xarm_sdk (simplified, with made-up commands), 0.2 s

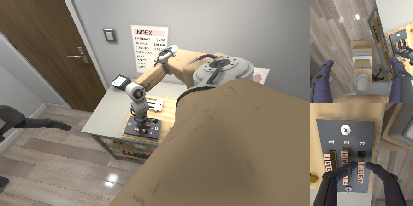R 271 -307 65, 1 0 -100, -34 94 0, 18, tips 0 -18 146, 0 17 146. L 347 -2 409, 0 0 -100, 0 -100 0, 126, tips 0 75 146, 0 -74 147. Base. Head -60 50. Camera 54 -70 697, 32 -56 -77, -87 -50 0
right.set_servo_cartesian([270.8, -307.1, 65.0, -179.9, 0.6, -160.2])
right.set_gripper_position(123)
right.move_thumb(0.0, -17.7, 145.7)
right.move_index(0.0, 17.1, 146.3)
left.set_servo_cartesian([346.9, -1.8, 408.5, -179.9, 0.1, 0.0])
left.set_gripper_position(850)
left.move_thumb(0.0, 74.6, 146.0)
left.move_index(0.0, -74.0, 146.6)
base.move(0.0, 0.0, 0.0)
head.move(-60.0, 49.9)

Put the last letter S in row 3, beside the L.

right.set_servo_cartesian([269.3, -317.0, 80.0, -179.9, 0.4, -164.8])
right.set_gripper_position(129)
right.move_thumb(0.0, -17.9, 145.7)
right.move_index(0.0, 17.0, 146.2)
left.set_servo_cartesian([347.0, -1.6, 408.6, -179.9, 0.1, 0.0])
base.move(-0.1, 0.0, 0.0)
head.move(-59.9, 49.9)
